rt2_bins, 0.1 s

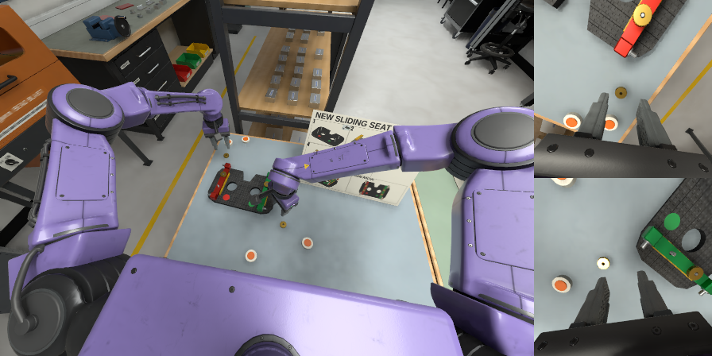R 366 3 97, 0 1 -100, 73 68 1, 42. L 608 286 96, -1 0 -100, -28 96 0, 42. Base. Head 9 58. Camera 118 11 676, 52 8 -85, 16 -99 0

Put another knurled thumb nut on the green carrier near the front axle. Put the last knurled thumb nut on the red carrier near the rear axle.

0 124 126 128 128 128 167 142 131 129 121 128 128 155 142 128 128 128 128 128
